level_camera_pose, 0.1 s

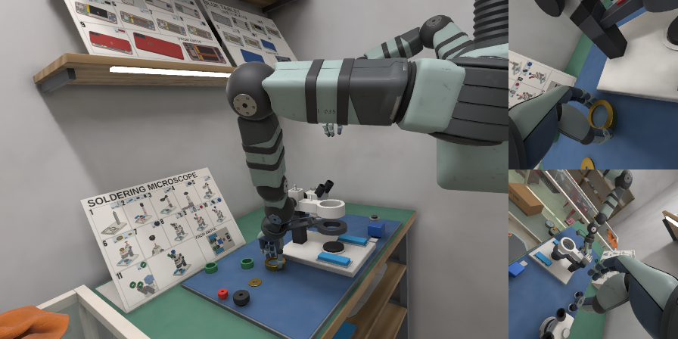R 267 76 975, 0 100 -1, -72 0 -70, 42, tips 13 12 104, 20 67 105, 6 67 105, -8 34 55. L 15 386 725, 0 100 -1, 33 0 -95, 50, tips 13 -9 105, 20 -72 105, 5 -72 105, -8 -34 53. Base. Camera 420, -2 18 98, 99 11 0
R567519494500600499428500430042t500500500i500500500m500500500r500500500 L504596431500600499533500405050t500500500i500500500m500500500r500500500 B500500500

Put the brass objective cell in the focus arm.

L505590431500600500531500405035t501489499i500507500m500507499r500500498
